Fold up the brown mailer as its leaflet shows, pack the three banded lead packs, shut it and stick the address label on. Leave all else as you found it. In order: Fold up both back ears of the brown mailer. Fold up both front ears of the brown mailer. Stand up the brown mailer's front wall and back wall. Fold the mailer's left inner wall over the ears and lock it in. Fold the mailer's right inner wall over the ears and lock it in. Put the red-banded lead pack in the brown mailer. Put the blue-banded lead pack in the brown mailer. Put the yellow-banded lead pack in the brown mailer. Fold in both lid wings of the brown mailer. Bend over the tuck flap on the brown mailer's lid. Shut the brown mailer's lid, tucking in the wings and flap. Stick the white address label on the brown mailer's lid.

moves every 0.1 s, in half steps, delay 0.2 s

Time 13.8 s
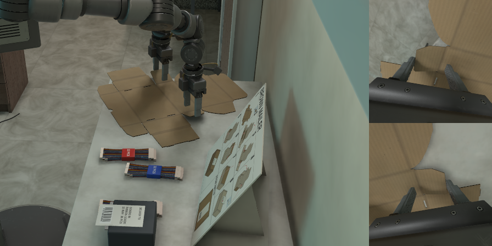C533 R514746652503600494542494410071e484643612 L485746715497600506542506410071e435643721

R519530457543500522500 L480532542457500481500
R512530477542500520500 L491532524457500481500
R498520504531500514500 L502518496468500484500
R490502519520500507491 L508502482481500490491
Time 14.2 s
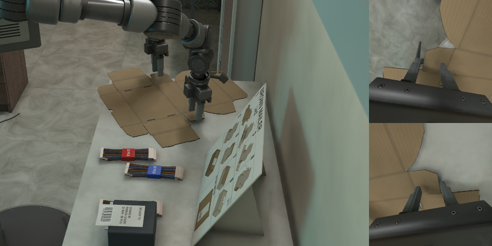C533 R516749647493599513542515410044e489643599 L482749720506599487542485410044e429644736

R489488518516500507500 L508486482486500492500
R492476514518500508500 L505476485483500491500
R488460523520498511500 L510460478481502490500
R483446535519498510500 L515448466479502491500
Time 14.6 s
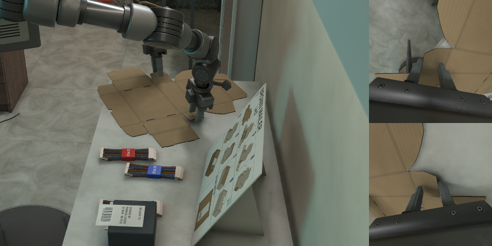C533 R516749647488596527540529413037e490647591 L483749719513596474541471413036e423647743

R479446544516500507500 L519448457484500493500
R475456549509500504500 L522456450491500496500
R473474553 L525474447
R474490554497500499500 L526490446501500502500
